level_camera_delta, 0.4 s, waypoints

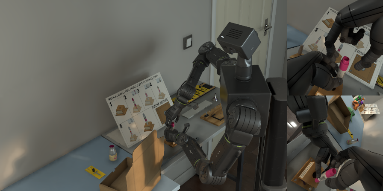R 90 1111 1670, -4 93 35, -79 18 -58, 34, tips 13 16 105, 20 63 105, 5 63 105, -9 33 55, -18 33 50. L 83 1164 1683, 18 37 91, 98 2 -20, 9, tips 13 -28 104, 20 -51 105, 5 -49 105, -8 -36 47, -18 -35 43. Base. Camera 1245, -3 49 87, 100 6 0

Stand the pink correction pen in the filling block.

R500507503500500500499t500500500i500499500r500500500l500500499 L500500500500500500491t503491497i498508498m500501500r500501500l500501501 B500500501
